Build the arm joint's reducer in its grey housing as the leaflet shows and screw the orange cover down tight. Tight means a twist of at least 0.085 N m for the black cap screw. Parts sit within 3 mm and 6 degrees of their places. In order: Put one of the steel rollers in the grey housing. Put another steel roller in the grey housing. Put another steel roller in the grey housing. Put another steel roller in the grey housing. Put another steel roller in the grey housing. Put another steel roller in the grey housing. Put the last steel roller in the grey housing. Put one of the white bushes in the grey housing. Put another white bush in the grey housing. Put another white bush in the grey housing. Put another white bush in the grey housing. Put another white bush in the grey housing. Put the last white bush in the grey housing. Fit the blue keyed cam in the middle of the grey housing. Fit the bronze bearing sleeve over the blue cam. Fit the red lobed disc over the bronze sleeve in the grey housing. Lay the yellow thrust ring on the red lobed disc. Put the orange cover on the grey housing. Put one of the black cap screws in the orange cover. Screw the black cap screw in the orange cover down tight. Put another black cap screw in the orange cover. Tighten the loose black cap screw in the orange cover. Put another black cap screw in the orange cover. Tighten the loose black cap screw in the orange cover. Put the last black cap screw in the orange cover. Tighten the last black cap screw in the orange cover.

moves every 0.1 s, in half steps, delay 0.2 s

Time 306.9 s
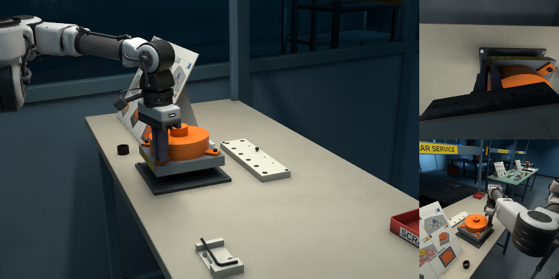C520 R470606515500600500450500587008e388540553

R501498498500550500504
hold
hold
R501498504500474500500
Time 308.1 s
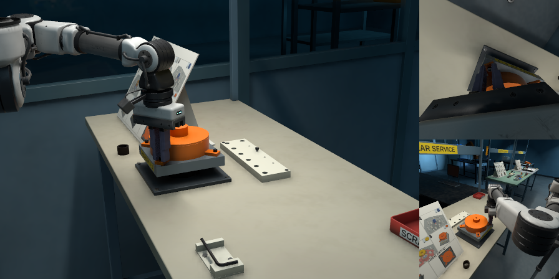C520 R470606515500600499410501544012e388539553

R500500500499382502500e502484499
R501500498499382502500
R500500500501380502500
R500500500502380501500e502488499
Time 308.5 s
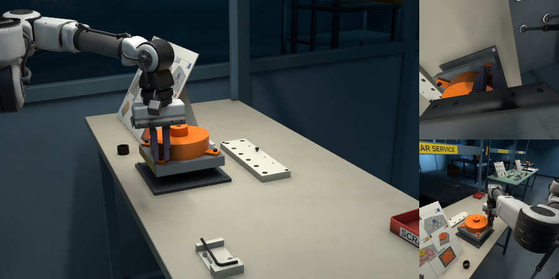C520 R470606515500600499407500464012e388537553

R499500502500380500500
R500500500500382500500e499482498
R500500500500382500500
R500500500500382500500
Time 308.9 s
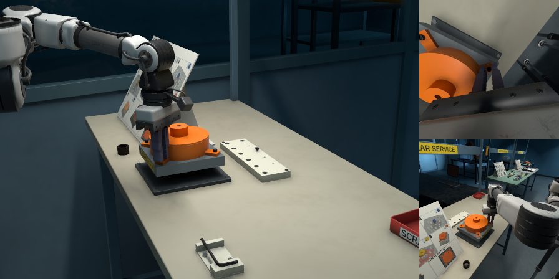C520 R470606515500600499464500407012e389534552

R500500500500380500500e501486498
R500500500500380500500
R500500500499380502500e503480497
R500500500499380502500
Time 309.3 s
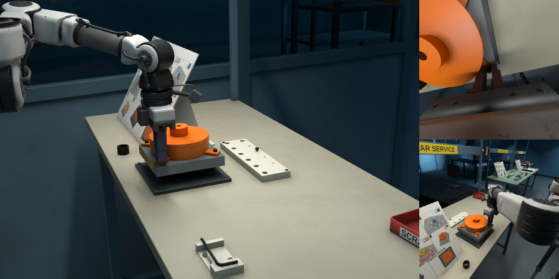C520 R470606515501600500544499410012e389532552

R500500500500382500500e504480495
R500500500500382500500
R498500499500382500500e502480494
R500500500500404500500
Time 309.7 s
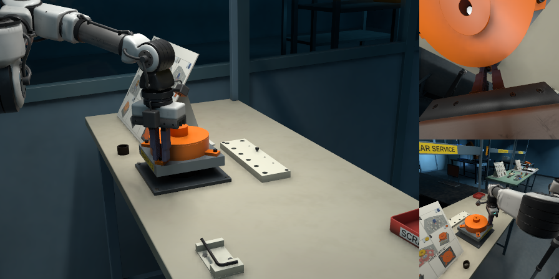C520 R470606515500600500596500472012e389528551

R500500500500450500500
R500500500500484500500
hold
hold
